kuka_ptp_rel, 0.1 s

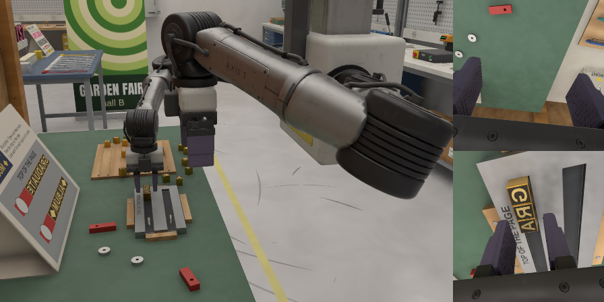R joints 85 35 -102 111 80 -77 -11, 462 -117 54, 0 1 -100, -100 2 0, 33. L joints 107 70 -82 125 108 -105 57, 380 331 310, 0 0 -100, 0 100 0, 94. Torso joints 330. Base. Camera 464 1016 551, -18 -92 -34, -98 19 0

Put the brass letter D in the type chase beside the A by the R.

R: PTP_REL {A1 0.75, A2 3.64, A3 -0.65, A4 1.59, A5 0.12, A6 0.44, A7 1.56}
L: PTP_REL {A1 -0.04, A2 0.09, A3 -0.03, A4 -0.05, A5 -0.11, A6 -0.03, A7 -0.16}
